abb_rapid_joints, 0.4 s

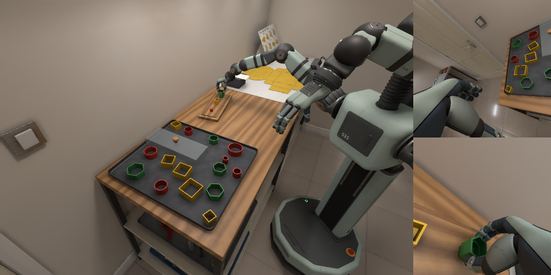R joints 147 46 -45 69 7 -19 4, 370 -756 917, 2 0 -100, 35 -94 1, 31, tips 13 17 104, 20 60 106, 5 60 105, -8 35 47. L joints 156 -1 55 61 73 -42 -30, 519 40 1224, 0 0 -100, -100 0 0, 81, tips 13 10 103, 18 -89 104, 3 -89 105, -11 -90 102. Torso joints 652. Base. Camera 895 395 1547, -27 -73 -63, -94 35 0
T_ROB_R: MoveAbsJ [147.2,46.0,-44.8,69.4,7.0,-18.6,4.1], vmax, fine, tool0;
T_ROB_R: g_MoveTo 30.9;
T_ROB_R: Set_thumb [12.7,16.7,104.3];
T_ROB_R: Set_index [19.6,60.2,105.6];
T_ROB_R: Set_middle [5.1,60.2,105.2];
T_ROB_R: Set_ring [-8.5,35.4,46.9];
T_ROB_L: MoveAbsJ [155.8,-1.4,54.8,61.5,72.6,-42.0,-29.7], vmax, fine, tool0;
T_ROB_L: g_MoveTo 80.6;
T_ROB_L: Set_thumb [12.6,10.3,103.3];
T_ROB_L: Set_index [17.7,-89.0,104.3];
T_ROB_L: Set_middle [3.3,-89.5,105.3];
T_ROB_L: Set_ring [-10.6,-90.1,102.1];
Set_torso [651.7];
Set_base [0.0,0.0,0.0];

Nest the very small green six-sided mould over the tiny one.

T_ROB_R: MoveAbsJ [145.9,46.5,-43.7,69.5,7.5,-17.1,5.0], vmax, fine, tool0;
T_ROB_R: g_MoveTo 16.3;
T_ROB_R: Set_thumb [13.8,28.4,101.8];
T_ROB_R: Set_index [19.8,54.7,104.3];
T_ROB_R: Set_middle [5.0,54.5,103.3];
T_ROB_R: Set_ring [-8.4,35.4,46.8];
Set_base [0.1,0.2,0.0];
